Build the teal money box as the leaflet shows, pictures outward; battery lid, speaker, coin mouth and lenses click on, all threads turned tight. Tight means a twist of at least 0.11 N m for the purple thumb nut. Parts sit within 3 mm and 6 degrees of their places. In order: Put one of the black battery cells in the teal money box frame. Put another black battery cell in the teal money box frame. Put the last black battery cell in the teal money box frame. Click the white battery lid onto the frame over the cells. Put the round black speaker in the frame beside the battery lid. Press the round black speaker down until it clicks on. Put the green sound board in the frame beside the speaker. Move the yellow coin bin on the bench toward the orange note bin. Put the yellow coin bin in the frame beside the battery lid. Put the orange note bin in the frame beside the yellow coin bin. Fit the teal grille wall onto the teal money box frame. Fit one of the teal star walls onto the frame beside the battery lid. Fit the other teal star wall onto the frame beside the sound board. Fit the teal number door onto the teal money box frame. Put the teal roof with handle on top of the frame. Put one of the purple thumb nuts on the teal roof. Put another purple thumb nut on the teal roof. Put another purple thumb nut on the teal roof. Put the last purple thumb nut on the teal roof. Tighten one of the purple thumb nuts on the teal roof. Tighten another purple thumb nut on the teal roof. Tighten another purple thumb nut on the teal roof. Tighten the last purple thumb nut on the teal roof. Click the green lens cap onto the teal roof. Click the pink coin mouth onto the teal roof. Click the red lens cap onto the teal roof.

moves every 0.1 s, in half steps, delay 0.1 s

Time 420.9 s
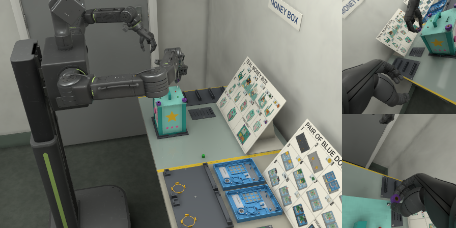C536 R502720632500600500530500595012t513528604i520554605m506551605r492535547l482535543e480667536 L464708691500600500404500529029t513482604i520440605m505440605r492466556l482467550e372675720

R503520493502500499500
R503522493503500500500
R501518494
R501514494
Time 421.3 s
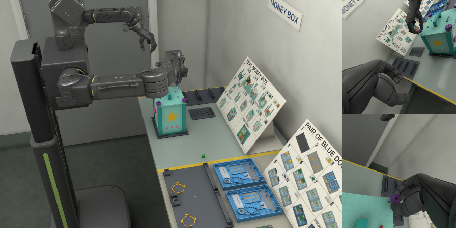C536 R503724631500600501530499595012t513528604i520554605m506551605r492535547l482535543e480669536 L464708691500600500404500529029t513482604i520440605m505440605r492466556l482467550e372675720

Ri498491497m499496499r500501500
R502504499
R500502500
R498500501
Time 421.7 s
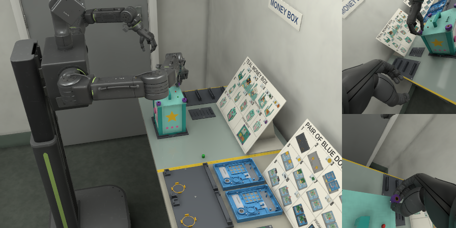C536 R503725631499600501530499595013t513528604i520554605m505552605r492536547l482535543e480670536 L464708691500600500404500529029t513482604i520440605m505440605r492466556l482467550e372675720

R496500501
R494500499
hold
R495500496
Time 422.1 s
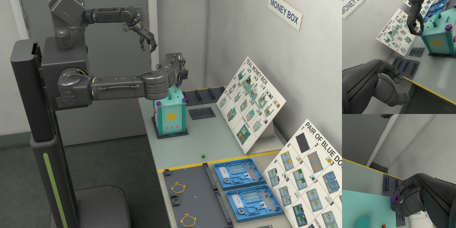C536 R503725631499600501530499595012t513528604i520554605m505551605r492536547l482535543e480670536 L464708691499600500404499529029t513482604i520440605m505440605r492466556l482467550e372675720

R497500495
R499500496
R499502496 L498498497
R499504498
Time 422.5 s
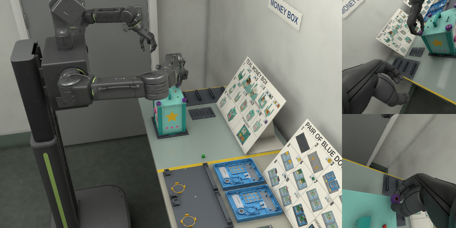C536 R503726631499600501530499595012t513528604i520554605m505551605r492536547l482535543e480670536 L464708691499600500404500529029t513482604i520440605m505440605r492466556l482467550e372675720

hold
hold
hold
R498502497500510500500
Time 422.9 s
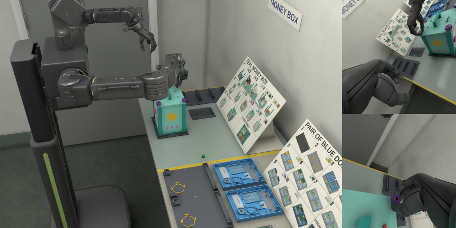C536 R503726631499600502530499595012t512528604i520554605m505551605r492536547l482535542e481670536 L464708691500600500404500529029t513482604i520440605m505440605r492466556l482467550e372675720

R498502497500524500500
R498502497500552500500
R498502497498580501500
R499500498498596501500
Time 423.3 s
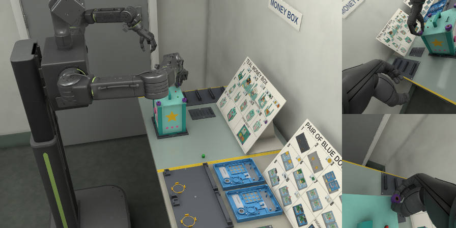C536 R503726631499600501547499588012t512528604i520554605m505551605r492536547l482535543e480668537 L464708691499600500404500529029t513482604i520440605m505440605r492466556l482467550e372675720

R499500498500602500500e498482553
R499500498502600499500
R499502498502600499500e494486568
R500502500500598500500e487472582
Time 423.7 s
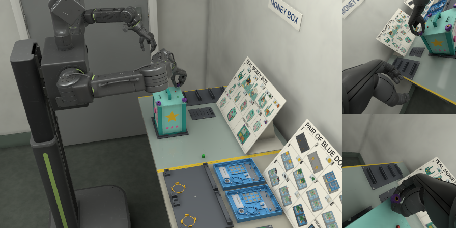C536 R502726631499600501587500550012t512527604i520554605m505551605r492536547l482535542e480665546 L464708691500600500404500529029t513482604i520440605m505440605r492466556l482467550e372675720

R502502499498600501500e476450595
R502500499497604500500e464438608
R500500497497604500500e457448610
R500500497499586498500e461464591
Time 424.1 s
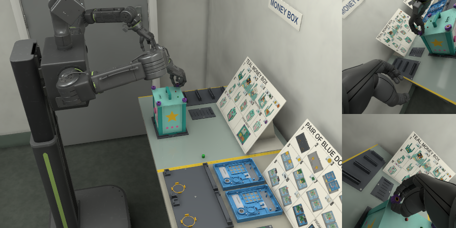C536 R502726631498600502600502494012t512527604i520553605m505550605r492536547l482535542e475656562 L464708691500600500404500529029t513482604i520440605m505440605r492466556l482467550e372675720

R500500497499560498500t504515495m501498499e468476566
R502500496499532498500
hold
R500500497500506500500
